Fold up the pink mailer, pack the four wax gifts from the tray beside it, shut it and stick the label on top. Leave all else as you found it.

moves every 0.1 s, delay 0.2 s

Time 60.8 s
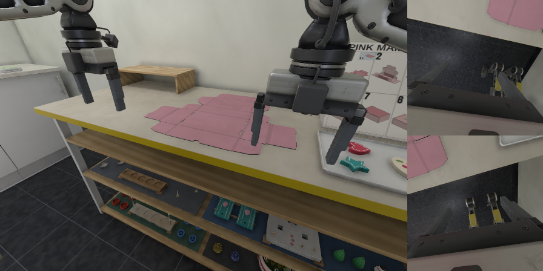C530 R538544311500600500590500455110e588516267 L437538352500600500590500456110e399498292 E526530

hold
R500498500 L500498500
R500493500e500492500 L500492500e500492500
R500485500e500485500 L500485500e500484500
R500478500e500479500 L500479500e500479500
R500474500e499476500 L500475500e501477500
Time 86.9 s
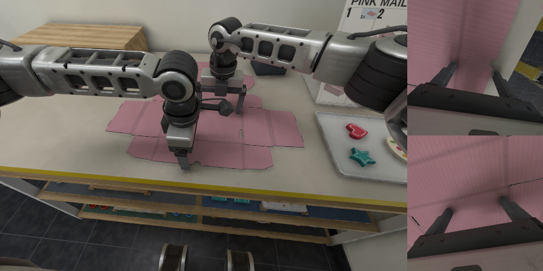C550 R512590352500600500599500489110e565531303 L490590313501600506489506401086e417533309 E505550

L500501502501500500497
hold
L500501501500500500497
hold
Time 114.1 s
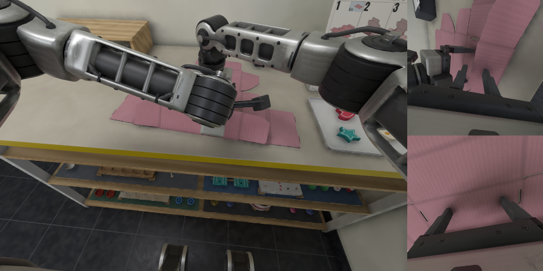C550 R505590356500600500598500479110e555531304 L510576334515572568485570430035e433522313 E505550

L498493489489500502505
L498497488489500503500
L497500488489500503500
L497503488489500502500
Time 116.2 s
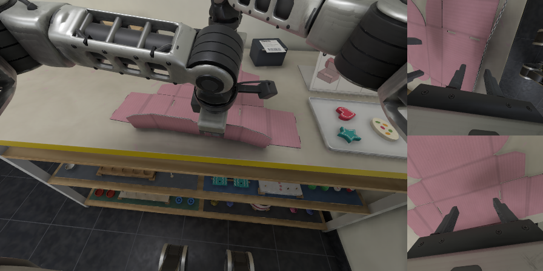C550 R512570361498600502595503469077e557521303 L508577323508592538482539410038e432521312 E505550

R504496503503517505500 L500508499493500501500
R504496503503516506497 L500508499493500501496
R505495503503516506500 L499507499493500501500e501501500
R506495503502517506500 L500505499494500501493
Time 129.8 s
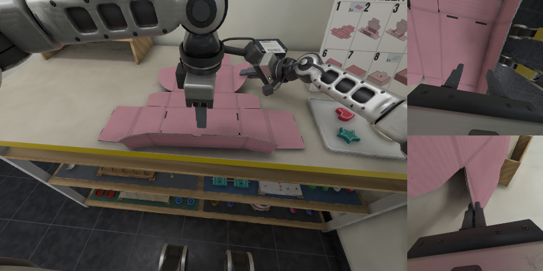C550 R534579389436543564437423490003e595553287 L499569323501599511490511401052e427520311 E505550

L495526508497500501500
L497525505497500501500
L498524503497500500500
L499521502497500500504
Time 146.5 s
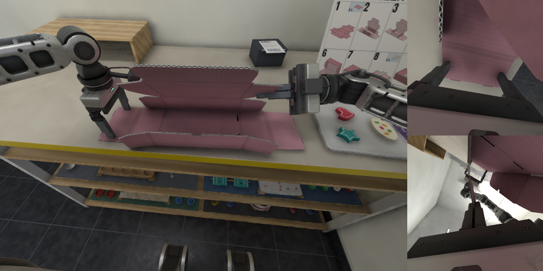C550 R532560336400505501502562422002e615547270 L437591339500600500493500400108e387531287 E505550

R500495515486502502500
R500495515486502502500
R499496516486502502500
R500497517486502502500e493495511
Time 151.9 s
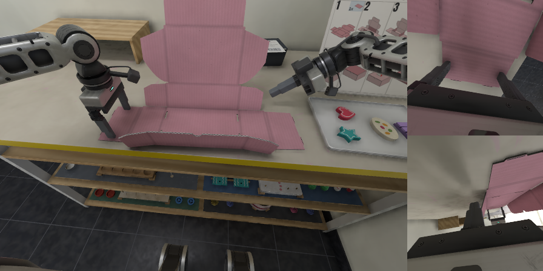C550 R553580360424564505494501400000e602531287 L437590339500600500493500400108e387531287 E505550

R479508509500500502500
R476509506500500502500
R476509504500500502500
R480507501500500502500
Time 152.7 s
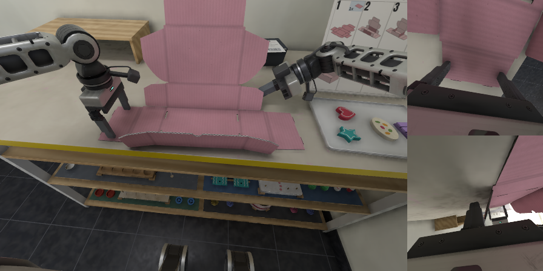C550 R540584359421561505494500400000e601533288 L437590339500600500493500400108e387531287 E505550

R492494478500505498500
R489494482499506498500
R486495486499507498500
R483495491499508498500
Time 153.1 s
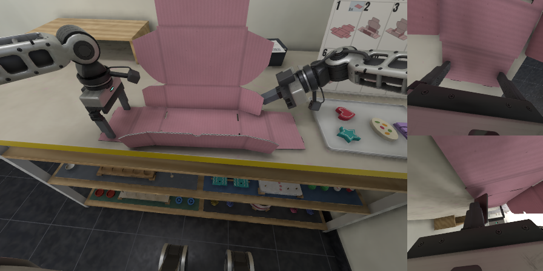C550 R537582349423562511486501401000e609527280 L437591339500600500493500400108e387531287 E505550

R481495496499510499500
R480495500499511500500
R480497503500511500500
R481499505500511499500
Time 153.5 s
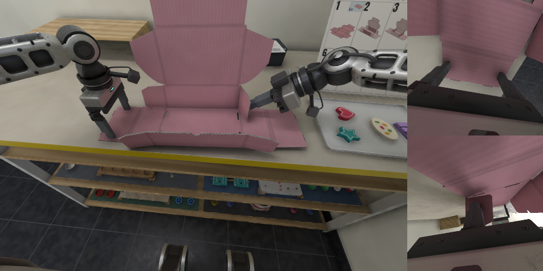C550 R531580345426564520474500403000e610523278 L437591339500600500493500400108e387531287 E505550

R483501507500511500500
R485502509500510500500
R491502506499506500500
hold
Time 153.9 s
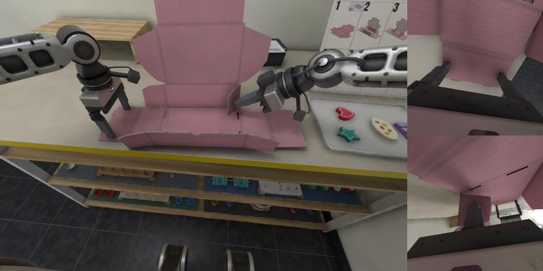C550 R522579347431564533457500410000e605514282 L437590339500600500493500400108e387531287 E505550

L499511499500499500500
R500501501500500500500
hold
hold
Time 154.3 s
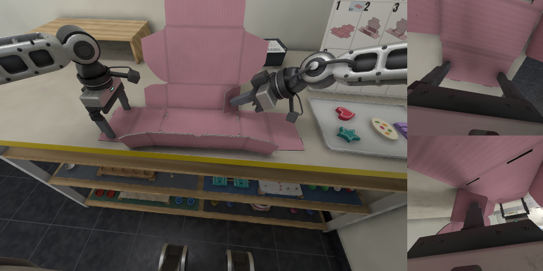C550 R521579348432564535453500411000e604513283 L437590339500600500493500400108e387531287 E505550

R507501498500499500500
R516500494500498500500
R523499491500498500500
R525499488500497500500
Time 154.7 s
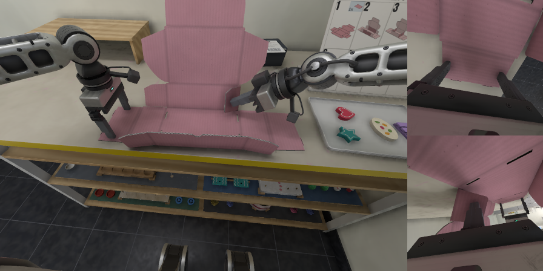C550 R523579347432564535454500411000e607514280 L437591339500600500493500400108e387531287 E505550

R525500483500497500500
R525501478500498501500
R526500475500498501500
R526501473500497500500
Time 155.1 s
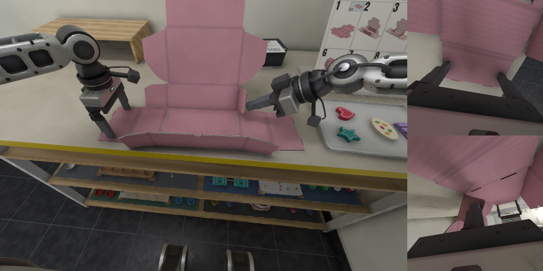C550 R533579342431564533457500410000e614517273 L437590339500600500493500400108e387531287 E505550

R524502469500497500500
R521504465
R517505463499498500500
R512506461499497500500
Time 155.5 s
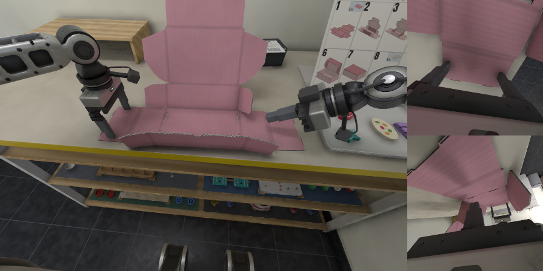C550 R544579329429563531460501408000e623521257 L437591339500600500493500400108e387531287 E505550

R506507461500497501500
R500508463500497501500
R491508468499497500500
R482508474499498500500
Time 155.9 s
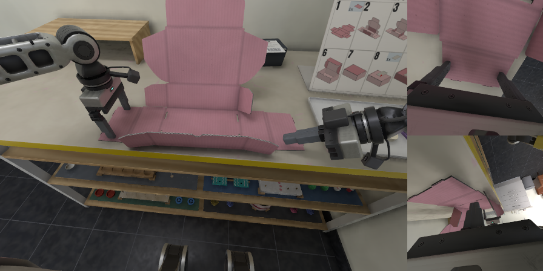C550 R550581310427562529463501407000e629528236 L437590339500600500493500400108e387531287 E505550

R475506485500498500500
R473505496500497500500
R475503504500497500500e497500527 Le500503499
R479501506500498501500
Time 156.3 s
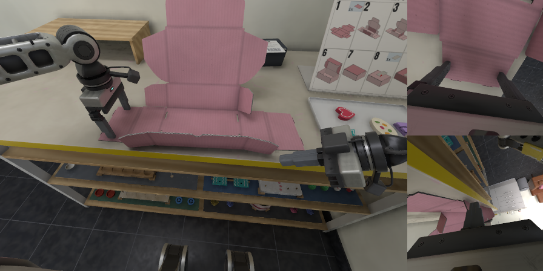C550 R542584301426562526467501406000e629528238 L437590339500600500493500400108e387531287 E505550

R488500505
R496499503
hold
hold
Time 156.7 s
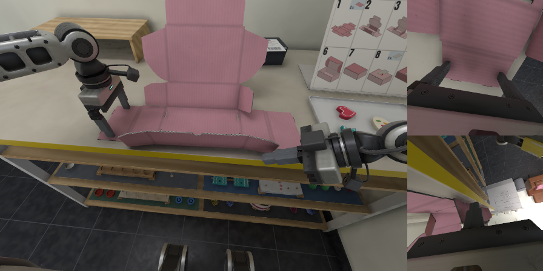C550 R535584302425561524469500405000e628527245 L437589339500600500493500400108e387530287 E505550

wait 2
R503498515499498500500
R506495529499496500500
R505495531500495500500
R501496527500495499500
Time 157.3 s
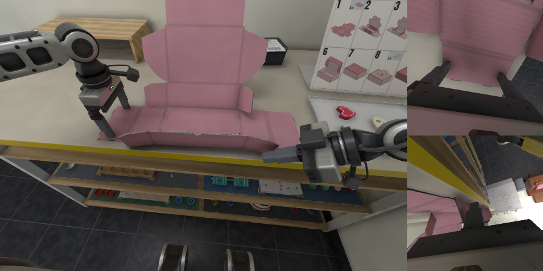C550 R535583305425561524470500405000e627527246 L437590340500600500493500400108e387530288 E505550

R496496525500495499500
R491496524500494498500
R487497520500492498500
R483497516500491498500
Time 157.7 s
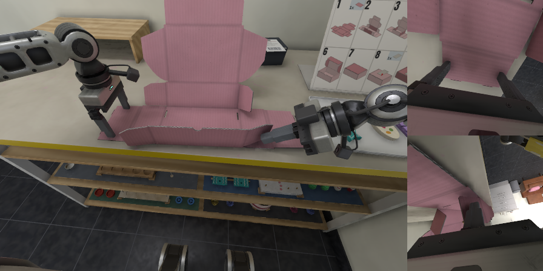C550 R536581316423562517478500402000e624526256 L437590339500600500494500400108e387530287 E505550

R480497511500492499500
R479498506500492499500
R480499503500491499500
R481499501500491500500
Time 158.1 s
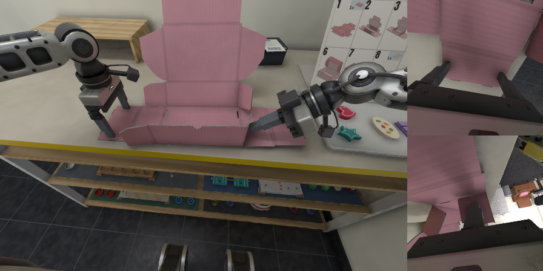C550 R528579323423564506492500400000e617526270 L437590339500600500494500400108e387530287 E505550

R482500499500491501500
R484501496500492500500
R490501497500495500500
hold
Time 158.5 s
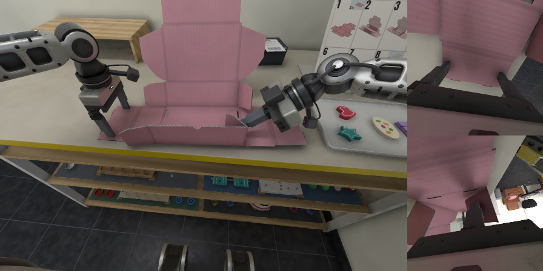C550 R521579323423564495506500400000e612527277 L437590339500600500494500400108e387530287 E505550

hold
R496502498500496498500
R492503496500492496500
R490503493501491495500
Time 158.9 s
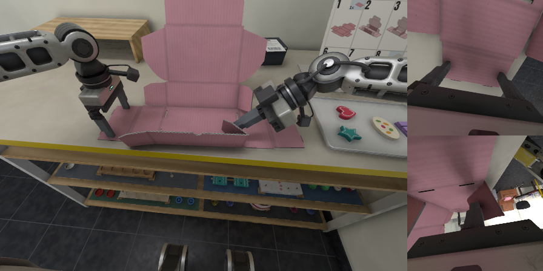C550 R519579322424564493510500400000e611527279 L437590339500600500494500400108e387530287 E505550

R491503491501491495500
R492503490501492495500
R493503491501493496500
R495502494500496498500
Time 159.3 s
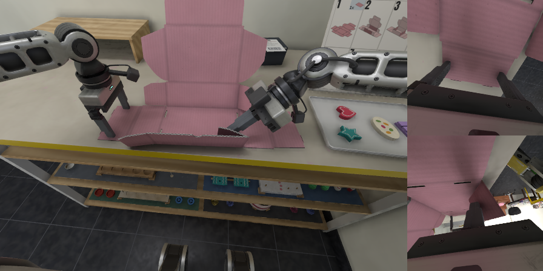C550 R515580318430570484523500403000e606525283 L437590339500600500494500400108e387530287 E505550

hold
hold
hold
hold
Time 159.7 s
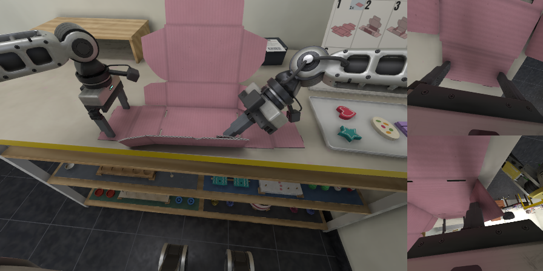C550 R514580316433572481528500404000e605524284 L437590339500600500494500400108e387530287 E505550

hold
Re502506499
Re503517499
Re503524497 Le499501499
Re502526497
Re501526497
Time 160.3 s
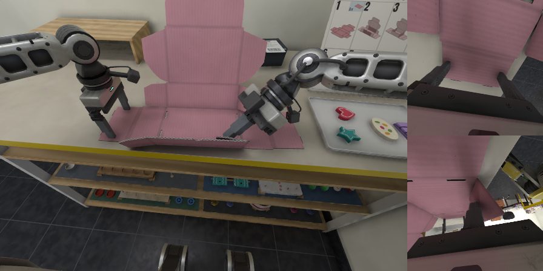C550 R514581316433572481528500404000e606531283 L437590339500600500494500400108e387530287 E505550

Re499526497
Re498526497
Re496526497
Re495527497
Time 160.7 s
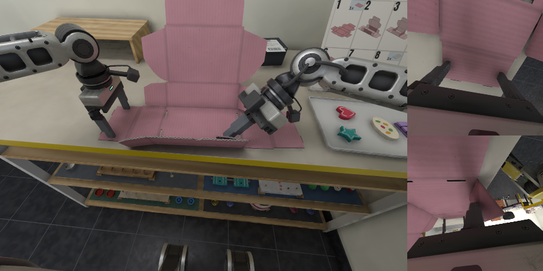C550 R514581316433572481528500404000e606542282 L437590339500600500494500400108e387530287 E505550

R500500502e494526496
R504499507499506502500e499522491
R508497514499513505500
R514497516499516506500
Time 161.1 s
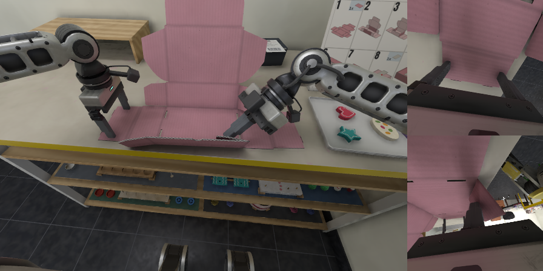C550 R514581317433571481527500404000e605553279 L437590339500600500494500400108e387530287 E505550

R519498514499516505500
R522498510500515504500
R523499505500514503500
R522500500500513501500
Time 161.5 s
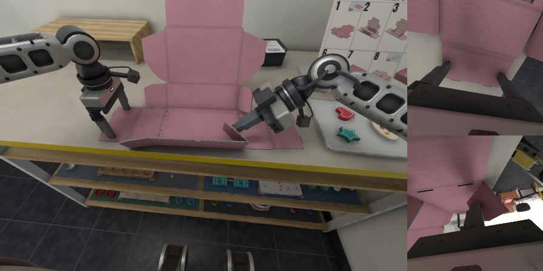C550 R521580322425566497504500400000e612554271 L437591339500600500494500400108e387530287 E505550

R521502496500511500500
R520501500500508500500
R519501508
R518501518499501500500
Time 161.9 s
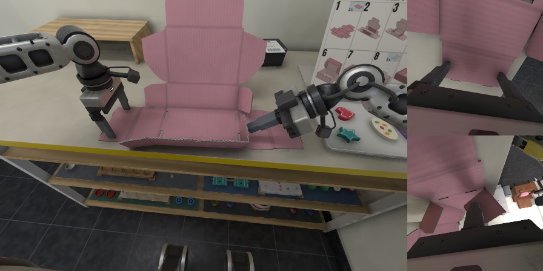C550 R531580322424564511486500401000e619551260 L437591340500600500494500400108e387530287 E505550

R518502525499501500500
R513502531500502500500
R507502534
R501502535500501500500
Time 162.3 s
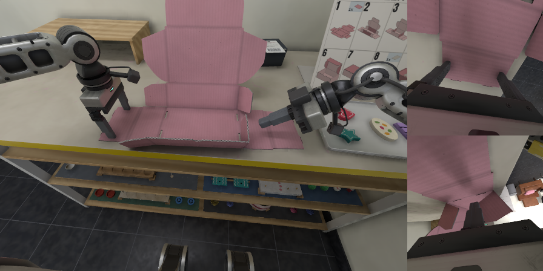C550 R538580328424564513483500401000e618552261 L437591339500600500494500400108e387530287 E505550

R497502534500502500500
R492501529
R488501521500502499500
R481498507500506498500
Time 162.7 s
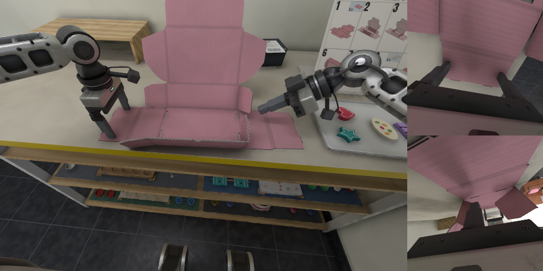C550 R539581344424564515481500402000e610554273 L437591339500600500494500400108e387530287 E505550

R475495495499510496500
R473495493499512495500
R475498498498513495500
R478501503498515496500
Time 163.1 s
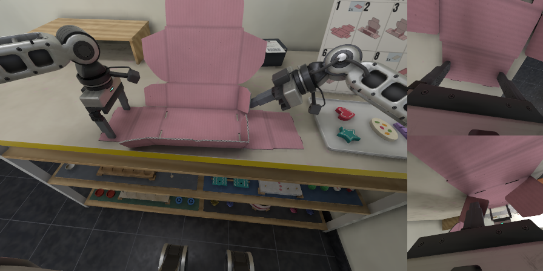C550 R531579346429567522471500404000e609552275 L437591339500600500494500400108e387530287 E505550

R480502506498516496500
R483503509498516497500
R485504511498516498500
R489505512499517499500
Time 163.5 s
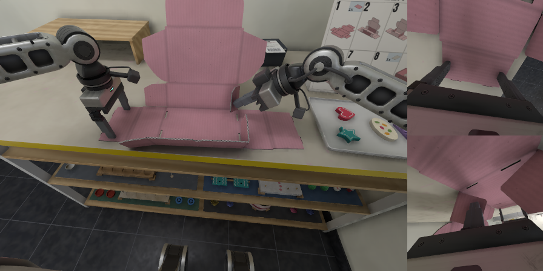C550 R523579347439572533453500412000e606550279 L437591339500600500494500400108e387530287 E505550

R491506512500518500500
R493506513501518501500
R494506513501516501500e490503507
R497504509501510501500
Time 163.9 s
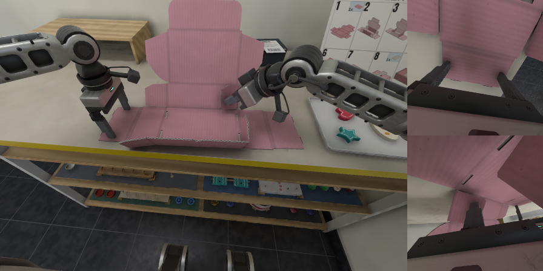C550 R517581352452573548430500429000e600551284 L437591339500600500494500400108e387530287 E505550

hold
hold
R499504503
R497507506
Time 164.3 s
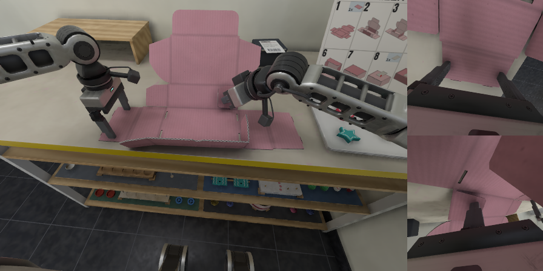C550 R516582355457572555422500438000e599552285 L437591339500600500494500400108e387530287 E505550

R497508507
R498506505
R499503503
R500501501499499500500
